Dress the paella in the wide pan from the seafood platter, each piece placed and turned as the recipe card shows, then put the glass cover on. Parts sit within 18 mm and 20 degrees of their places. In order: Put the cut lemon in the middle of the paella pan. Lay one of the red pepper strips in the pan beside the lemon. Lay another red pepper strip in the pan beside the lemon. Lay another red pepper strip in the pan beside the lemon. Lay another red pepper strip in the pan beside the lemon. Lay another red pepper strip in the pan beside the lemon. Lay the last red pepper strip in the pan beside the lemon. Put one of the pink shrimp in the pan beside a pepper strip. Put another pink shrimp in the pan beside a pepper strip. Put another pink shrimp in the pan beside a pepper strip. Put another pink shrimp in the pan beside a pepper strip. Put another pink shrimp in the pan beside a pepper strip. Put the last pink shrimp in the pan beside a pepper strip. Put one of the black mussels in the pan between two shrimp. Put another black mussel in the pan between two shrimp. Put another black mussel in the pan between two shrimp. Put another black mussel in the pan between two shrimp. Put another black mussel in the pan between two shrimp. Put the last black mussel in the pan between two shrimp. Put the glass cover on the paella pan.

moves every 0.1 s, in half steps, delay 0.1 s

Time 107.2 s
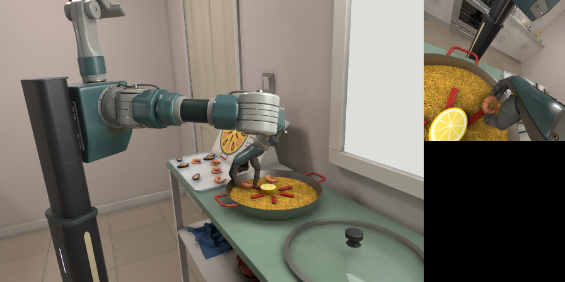C516 R524608492499600500400499506043t515516624i524574626m506574626r490541560l479540554e524536422

R483458523500490500500t500499500i500502500m500502500r500500501l500500501
R472468548500480500500t500502500i500502500m500502500r500499503l500499502
R459480572500476500500i500502500r500498503l500499504e526494573
R451488584500476500500r500498503l500499504
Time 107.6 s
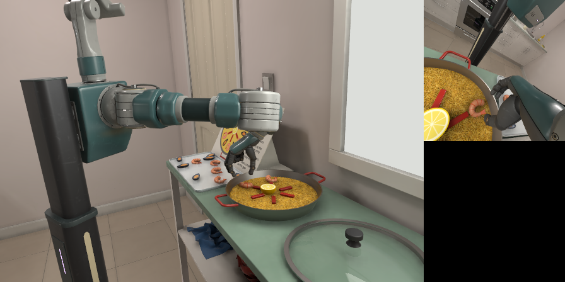C516 R519601501499600500400499495045t515516624i524576626m506576626r491540562l478539556e527535430

R448490590499476498500r500500502l500500502
R446494591500476500500r500500502l501500502
R446496591500476500500e509502603
R446498591500476500500r500500502e502500607
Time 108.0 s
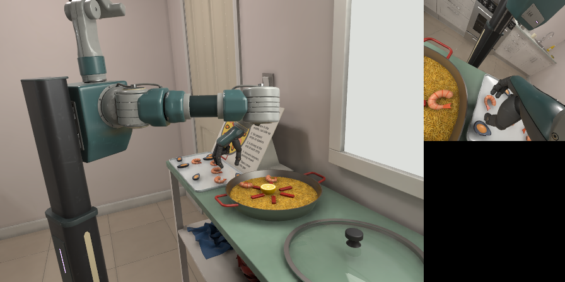C516 R508600521499600499403499477044t515517624i524576626m506576626r491539565l479539559e531535452

R446498591502476499500e494504610
R445500592502476499500r499501501e486508612
R448500592503476500500e479506610
R448498592501476502500e469504614
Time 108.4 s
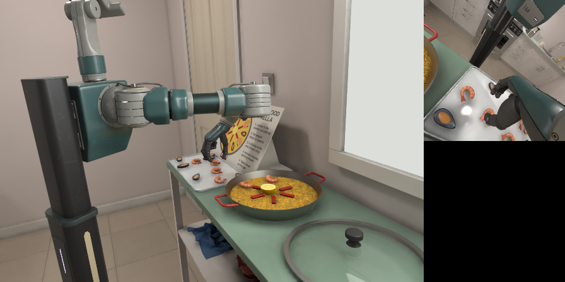C516 R498600541500600500408500460044t515517624i524576626m506576626r490540566l479539560e528536477

R446500591500478500500e461506608
R445500592502478499500e450506611
R446506591502476499500e441510609
R446508591502476499500e429512611
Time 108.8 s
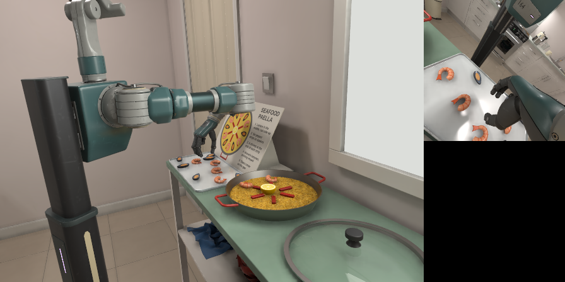C516 R487600561499600499417499445044t515517624i524576626m506576626r490540566l479539560e518537500

R448518590502476499500e418516602
R452526583502476499500e409522599
R461534565502476499500e413524577
R472536545502478499500
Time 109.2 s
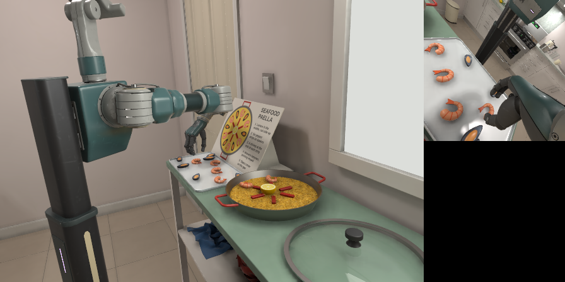C516 R477606578500600499428499431044t515517624i524576626m506576626r490540566l479539560e500541520

R484524521502486499500
hold
hold
hold
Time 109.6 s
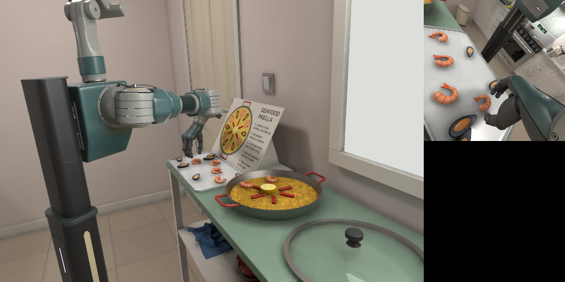C516 R476609581500600499432500427044t515517624i524576626m506576626r490540566l479539560e494543524

R499500498500500500500
hold
R500504494500496500500t500499500i500502500m500502500
R504514486500492500500
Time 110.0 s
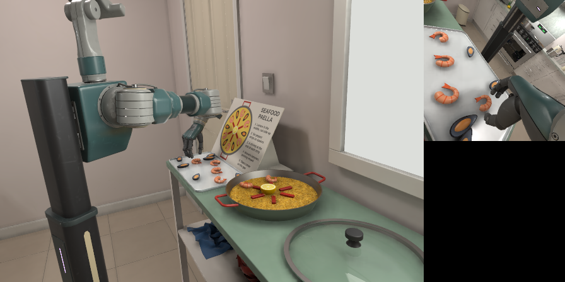C516 R476609581500600499433500426045t515517624i524576626m506577626r490540566l479539560e494543524

R506524482500492500500
R504530489t500499500
R499526496
R496520498
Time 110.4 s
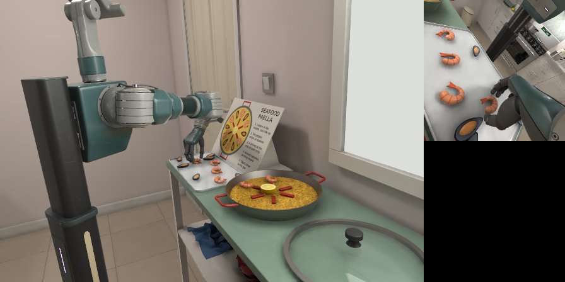C516 R477615579500600499436499423047t515516624i524578626m506578626r490540566l479539560e495547523

R497512500
hold
hold
Rt500503500i500497500m500497500
Rt500508500i500491500m500491500
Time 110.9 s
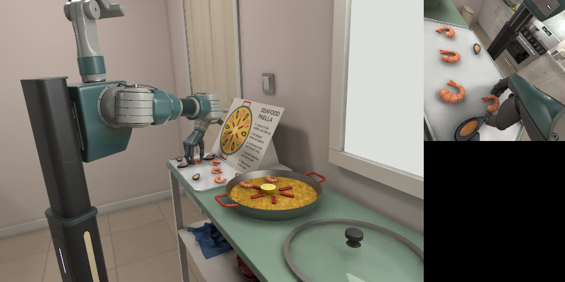C516 R477616579500600500436500424046t515517624i524577626m506578626r490540566l479539560e494547523

Rt500512500i500488500m500488500
Rt500502500i500500499m500500499
Rt500506499i499501499m500499499r500500498l500500498
Ri499501499r500500497l500500497
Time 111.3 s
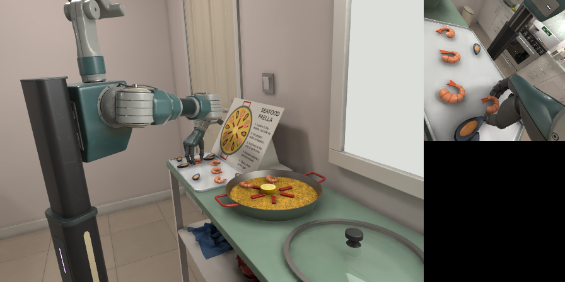C516 R477616579500600500436500424043t515517625i524574625m506576626r490540566l479539559e494547523

R497502497t500508499i500497500m500496499
R497494497i500496500r500500497l501500497
R497482497
R497468497r500500497l501501498
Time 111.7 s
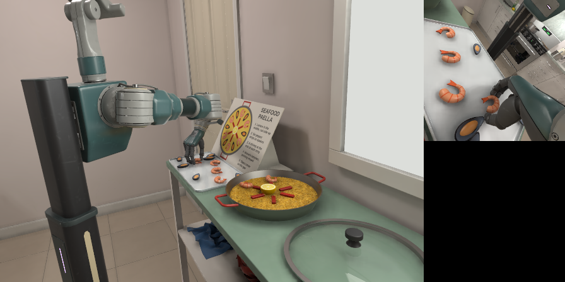C516 R477615579500600500436500423042t515518625i524574626m506576625r490540562l479539556e495547523

R499460496500502500500e510476497
R506454482500514500500e534472479
R516452463500530500500r500501499l500501499e563472451
R530458437500538500500e586478419
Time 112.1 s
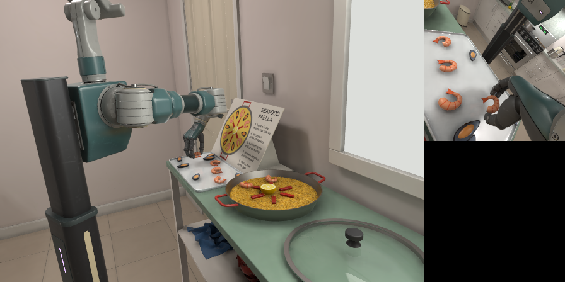C516 R479606575500600500428500431042t515518625i524574626m506576625r490540560l479540554e503541517

R539466419498540501500e588480403
R543476408498540501500e584486389
R543484405498538501500e573488385
R543492405500538500500
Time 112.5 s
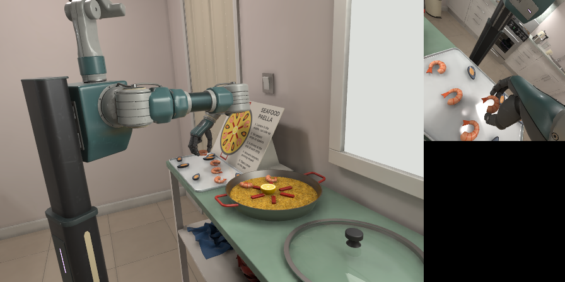C516 R488600557500600500411500454042t515518625i524574626m506576625r490541560l479541554e521537494

R543496408500538500500
R544498407498538501500
R544500407498538501500e528492373
R544500407500540500500
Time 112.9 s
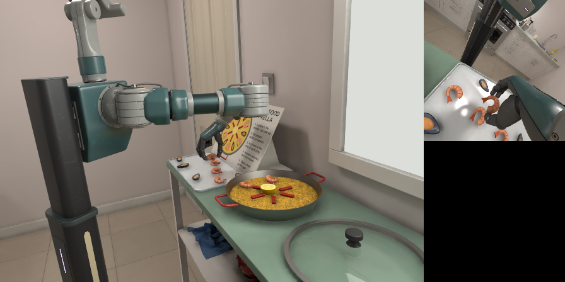C516 R498600537500600500402500481042t515518625i524574626m506576625r490541560l479541554e530536467

R544498407500538500500
R544498407498538501500
R544500407498538501500
R544500407500538500500e478490382
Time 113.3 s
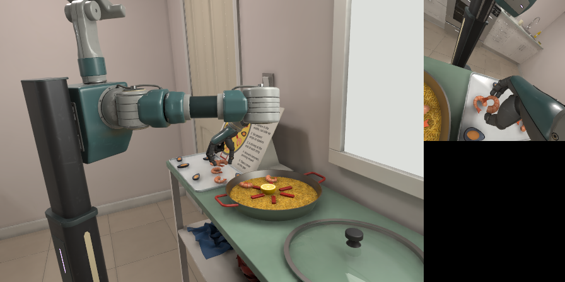C516 R508600517499600500400499509042t515518625i524574626m506576625r490541560l479541554e529536440

R543500408499538498500
R543498408499538498500
R544500407498538501500
R544498407498538501500
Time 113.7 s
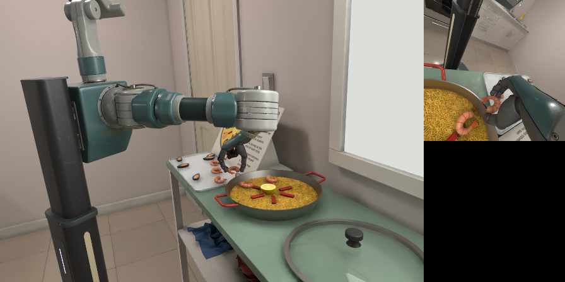C516 R517600497499600500407499537042t515518625i524574626m506576625r490541560l479541554e521534416

R544498407499538498500
R544498407499538498500
R544500407500538500500
R545502408500538500500
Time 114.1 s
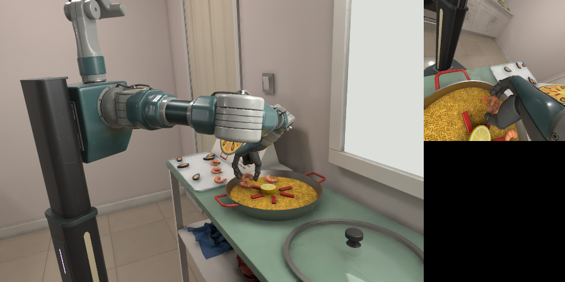C516 R527600477499600500421499562042t515518625i524574626m506576625r490541560l479541554e508533398

R545502408499538498500
R544504410499538498500e447500451
R541506412499538498500e451502458
R534510426500538500500e459502467
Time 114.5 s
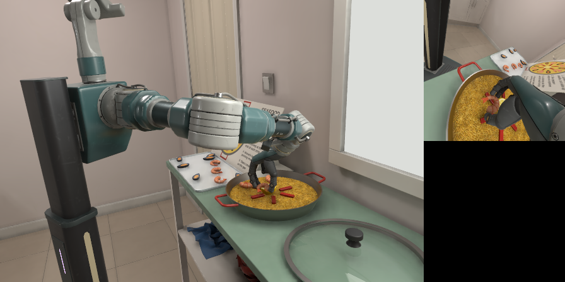C516 R537601457500600500442500581042t515518625i524574626m506576625r490541560l479541554e496532387

R526514444500534500500
R515510469499522498500
hold
hold
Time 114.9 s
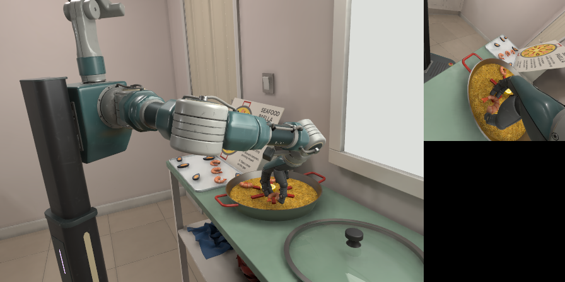C516 R541603449500600500456500590042t515518625i524574626m506576625r490541560l479541554e492532384

R497500503
hold
hold
R492510497500502500500
R488522495
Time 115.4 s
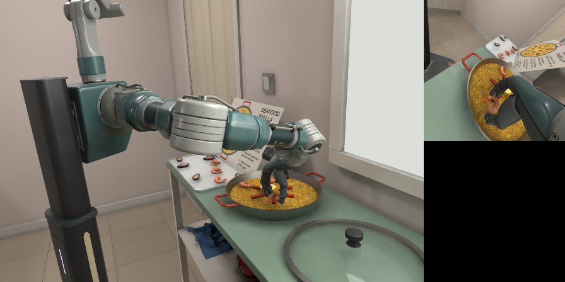C516 R540604449500600500456500590042t515518625i524574626m506576625r490541560l479541554e491532384

R490528495500502500500
R496528498
R498524501
R498516501
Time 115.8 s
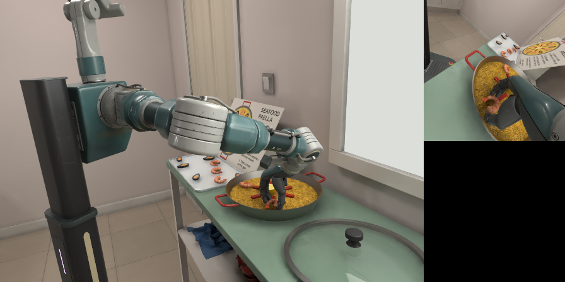C516 R539609448500600500457500590042t515518625i524574626m506576625r490541560l479541554e492532384

R498508501
Rt502507499r500501499
hold
hold
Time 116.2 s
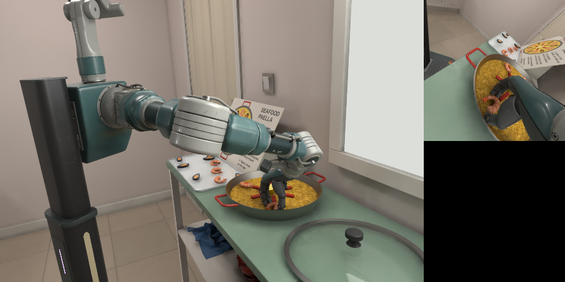C516 R539611448500600500457500590042t515518624i524574626m506576625r490542559l479541554e492532384

R497500500t501503500i500498500m500498500
R497498500t499500500i500499500m499500500r500499500
R497496500t500499500i500501500m500501500
R497490500t500498500i500502500m500502500
R498474501t500498500
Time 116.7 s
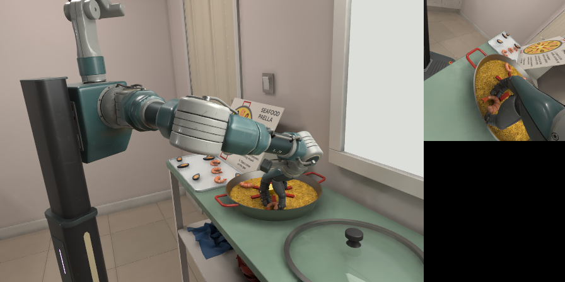C516 R539610448500600500457500590044t515517624i524576626m506578626r490541559l479541554e492532384

R497458505500498500500
R488458529500488500500t500499500i500502500r500500502l500499501
R479468555500478500500i500501500m500499500l500498503
R472480582500472500500
